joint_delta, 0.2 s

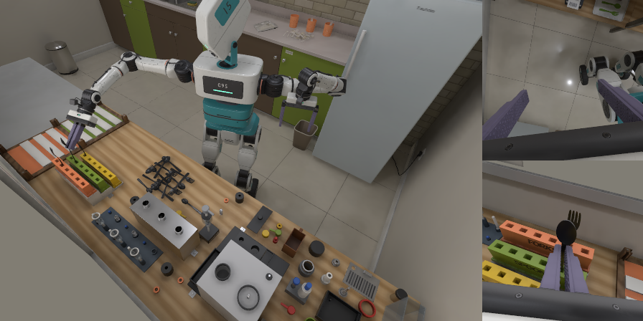R joints 67 94 -75 88 91 -24 3, 561 -622 192, 84 -9 -54, -12 -99 -3, 7. L joints 88 104 -48 138 123 -115 42, 199 379 264, 0 0 -100, 0 -100 0, 128. Torso joints 326. Base. Camera 1148 314 1016, -65 -13 -75, -24 97 4

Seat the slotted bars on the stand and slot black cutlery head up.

R492497493497506514494493 L500499501500500500501500 B500500500
